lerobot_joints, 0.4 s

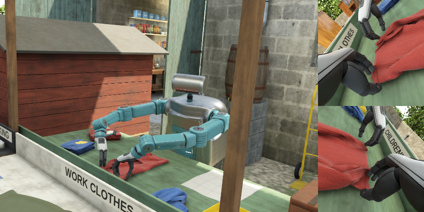R joints 98 17 -83 46 106 -54 -38, 718 -85 33, 5 7 -100, 52 85 8, 35, tips 15 22 124, 22 72 125, 4 72 125. L joints 100 18 -88 45 112 -52 -41, 721 100 34, 5 -7 -100, -53 84 -8, 35, tips 15 -22 124, 21 -72 125, 4 -71 125. Torso joints 166. Base. Camera 1670 1305 718, -68 -70 -20, -72 69 6
{"right_j1.pos": 98.0, "right_j2.pos": 17.2, "right_j3.pos": -82.6, "right_j4.pos": 45.9, "right_j5.pos": 105.7, "right_j6.pos": -53.7, "right_j7.pos": -38.4, "right_grip.pos": 36, "right_thumb_x.pos": 15.1, "right_thumb_y.pos": 22.2, "right_thumb_z.pos": 124.3, "right_index_x.pos": 21.6, "right_index_y.pos": 71.9, "right_index_z.pos": 125.4, "right_middle_x.pos": 4.0, "right_middle_y.pos": 71.6, "right_middle_z.pos": 125.3, "left_j1.pos": 100.0, "left_j2.pos": 18.5, "left_j3.pos": -87.7, "left_j4.pos": 45.0, "left_j5.pos": 111.8, "left_j6.pos": -52.4, "left_j7.pos": -40.9, "left_grip.pos": 37, "left_thumb_x.pos": 15.1, "left_thumb_y.pos": -21.6, "left_thumb_z.pos": 124.1, "left_index_x.pos": 21.1, "left_index_y.pos": -72.2, "left_index_z.pos": 125.0, "left_middle_x.pos": 4.4, "left_middle_y.pos": -71.5, "left_middle_z.pos": 125.1, "t1.pos": 166.4, "forward.pos": 0.0, "left.pos": 0.0, "turn_left.pos": 0.0}

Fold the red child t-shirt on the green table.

{"right_j1.pos": 95.7, "right_j2.pos": 16.7, "right_j3.pos": -81.8, "right_j4.pos": 44.7, "right_j5.pos": 105.5, "right_j6.pos": -52.2, "right_j7.pos": -40.2, "right_grip.pos": 32, "right_thumb_x.pos": 15.1, "right_thumb_y.pos": 26.2, "right_thumb_z.pos": 124.3, "right_index_x.pos": 20.6, "right_index_y.pos": 68.9, "right_index_z.pos": 125.4, "right_middle_x.pos": 4.0, "right_middle_y.pos": 69.6, "right_middle_z.pos": 125.3, "left_j1.pos": 97.8, "left_j2.pos": 17.6, "left_j3.pos": -87.0, "left_j4.pos": 43.3, "left_j5.pos": 111.5, "left_j6.pos": -51.3, "left_j7.pos": -42.9, "left_grip.pos": 33, "left_thumb_x.pos": 15.1, "left_thumb_y.pos": -24.6, "left_thumb_z.pos": 124.1, "left_index_x.pos": 21.1, "left_index_y.pos": -71.2, "left_index_z.pos": 125.0, "left_middle_x.pos": 4.4, "left_middle_y.pos": -70.5, "left_middle_z.pos": 125.1, "t1.pos": 166.4, "forward.pos": 0.1, "left.pos": 0.0, "turn_left.pos": 0.0}
